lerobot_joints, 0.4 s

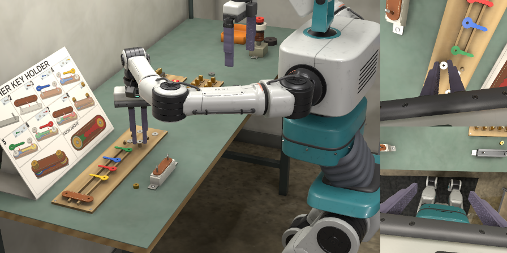R joints 129 9 -84 94 -50 98 -90, 304 27 266, 0 0 -100, 0 -100 0, 128. L joints 95 44 -94 86 -87 90 -14, 522 253 36, 0 0 -100, 83 55 0, 19. Torso joints 301. Base. Camera -460 1591 963, 45 -75 -47, -86 -50 -3
{"right_j1.pos": 129.4, "right_j2.pos": 8.7, "right_j3.pos": -84.2, "right_j4.pos": 93.8, "right_j5.pos": -50.0, "right_j6.pos": 97.5, "right_j7.pos": -90.1, "right_grip.pos": 100, "left_j1.pos": 95.0, "left_j2.pos": 43.7, "left_j3.pos": -93.8, "left_j4.pos": 86.4, "left_j5.pos": -86.6, "left_j6.pos": 89.9, "left_j7.pos": -14.0, "left_grip.pos": 15, "t1.pos": 300.6, "forward.pos": 0.0, "left.pos": 0.0, "turn_left.pos": 0.0}

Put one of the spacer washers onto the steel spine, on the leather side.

{"right_j1.pos": 129.4, "right_j2.pos": 8.7, "right_j3.pos": -84.2, "right_j4.pos": 93.8, "right_j5.pos": -50.0, "right_j6.pos": 97.5, "right_j7.pos": -90.1, "right_grip.pos": 100, "left_j1.pos": 98.8, "left_j2.pos": 53.6, "left_j3.pos": -91.6, "left_j4.pos": 99.3, "left_j5.pos": -83.7, "left_j6.pos": 94.6, "left_j7.pos": -4.0, "left_grip.pos": 11, "t1.pos": 300.5, "forward.pos": 0.1, "left.pos": 0.0, "turn_left.pos": 0.0}
